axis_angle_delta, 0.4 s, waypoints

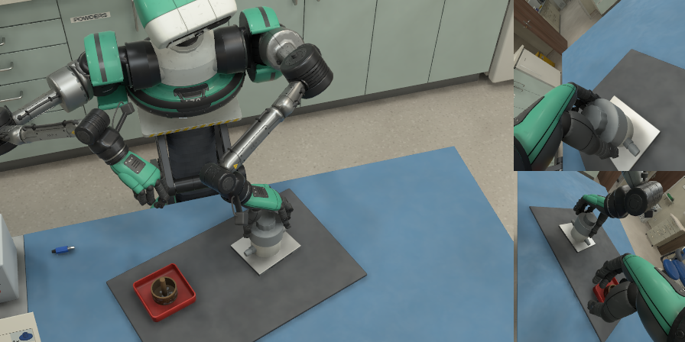R 448 -157 1029, 1 0 -100, 64 77 1, 28, tips 15 25 125, 24 68 126, 6 68 125, -10 40 66, -21 39 60. L 538 92 949, 0 0 -100, 8 -100 0, 79, tips 16 2 125, 21 -96 127, 4 -89 126, -12 -92 122, -27 -93 108. Base. Camera 1546 -167 2294, -65 15 -74, 24 97 -1

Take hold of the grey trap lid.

right position: 0.1 0.1 0.0; rotation: -0.66 0.76 0.00 0.1; gripper: 2.8; thumb: 0.0 0.0 0.0; middle: 0.0 0.0 0.0; ring: 0.0 0.0 -0.1; little: 0.1 0.0 0.0
left position: 0.1 -0.1 -0.5; rotation: -0.01 0.01 -1.00 28.4; gripper: 6.4; thumb: 0.0 -2.0 0.2; index: -0.1 0.5 0.0; middle: 0.1 0.6 0.0; ring: 0.0 0.0 0.0; little: 0.0 -0.1 0.0
base: 0.0 0.0 0.0
